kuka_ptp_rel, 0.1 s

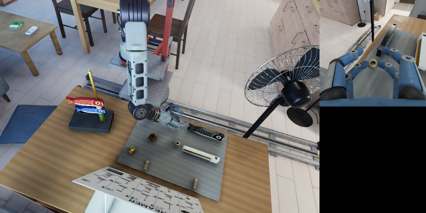R joints -25 46 110 73 64 -63, 673 411 79, -42 75 -50, 87 49 -1, 42, tips 19 -29 147, 18 29 147, -18 19 144, -18 -18 144. Torso joints 331. Base. Camera 1245 403 854, -62 -12 -78, -29 95 9

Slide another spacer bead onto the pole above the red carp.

PTP_REL {A1 1.09, A2 -2.85, A3 1.17, A4 -1.05, A5 0.63, A6 1.69}
GRIP(42.2)
